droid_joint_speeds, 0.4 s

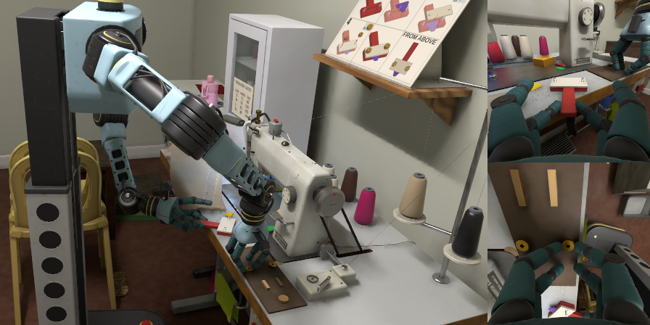R joints 71 54 -117 95 77 -46 -148, 398 -263 20, -2 10 -99, -97 -25 -1, 16, tips 18 -16 131, 19 15 131, -19 15 131, -19 -15 131. L joints -13 6 -64 65 -121 -58 -140, 302 -44 24, 95 -29 -8, -30 -96 0, 112, tips 19 70 129, 19 -59 132, -19 -18 131, -19 18 131. Torso joints 787. Base. Camera 178 -1288 738, 17 90 -39, 99 -15 8

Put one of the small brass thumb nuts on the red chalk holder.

[0.07, 0.05, 0.02, 0.13, -0.02, -0.08, 0.06, 1.00, 0.000, 0.020, -0.007, 0.000, -0.028, -0.012, 0.000, -0.029, -0.011, 0.000, 0.028, -0.012, 0.00, 0.00, 0.00, 0.00, 0.00, 0.00, 0.00, 0.00, 0.000, 0.000, 0.000, 0.000, 0.000, 0.000, 0.000, 0.000, 0.000, 0.000, 0.000, 0.000, 0.000, 0.000, 0.000, 0.000]
